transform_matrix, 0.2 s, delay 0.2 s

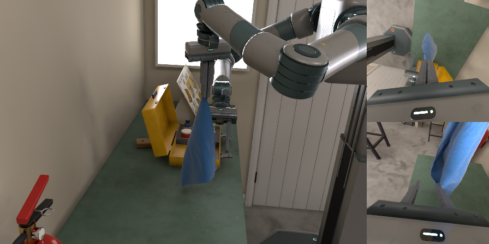R 483 194 171, 0 77 -64, 100 0 0, 54. L 538 289 414, 0 -18 -98, 93 35 -6, 2. Base. Camera 505 1322 738, 9 -92 -38, -99 -11 3
right matrix: 0.005 1.000 0.000 0.483 0.641 -0.003 0.767 0.194 0.767 -0.004 -0.641 0.171; gripper: 0.054
left matrix: -0.359 0.933 0.000 0.538 0.919 0.353 -0.176 0.289 -0.165 -0.063 -0.984 0.414; gripper: 0.002
base: 0.000 0.000 0.000

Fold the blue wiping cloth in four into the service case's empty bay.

right matrix: 0.005 1.000 -0.001 0.483 0.641 -0.003 0.768 0.194 0.768 -0.004 -0.641 0.171
left matrix: -0.043 0.999 -0.003 0.538 0.984 0.042 -0.173 0.288 -0.172 -0.011 -0.985 0.402; gripper: 0.004
